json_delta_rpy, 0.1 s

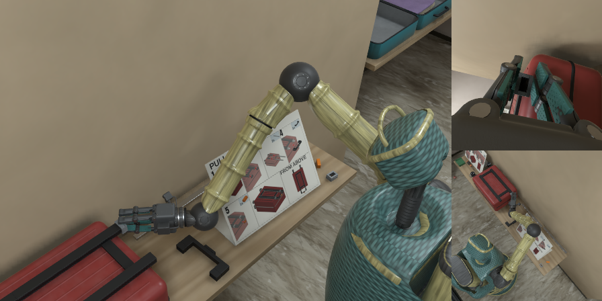R 674 427 199, 65 76 -1, -1 0 -100, 25. Camera -231 929 1412, 51 -52 -68, -71 -71 1

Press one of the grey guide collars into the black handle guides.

{"arm": {"position": {"x": 0.1, "y": -1.2, "z": 0.1}, "grip": 0.00}}
